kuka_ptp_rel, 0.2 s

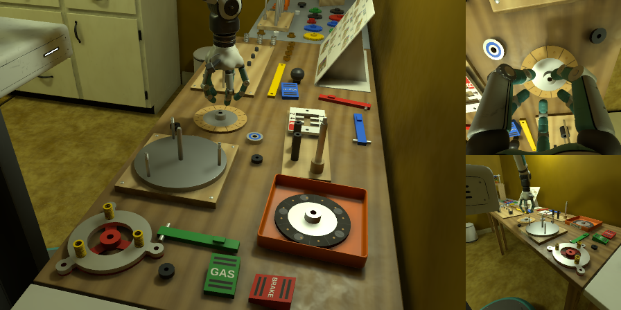R joints -43 49 90 0 41 -78, 491 401 93, 0 0 -100, -52 85 0, 54, tips 0 -35 146, 33 -11 147, 21 29 147, -20 28 147, -33 -11 146. Torso joints 754. Camera 787 -616 613, -21 80 -56, 96 27 2

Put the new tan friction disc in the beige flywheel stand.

PTP_REL {A1 -1.56, A2 2.44, A3 -0.90, A4 0.03, A5 -1.55, A6 1.54}
GRIP(54.2)
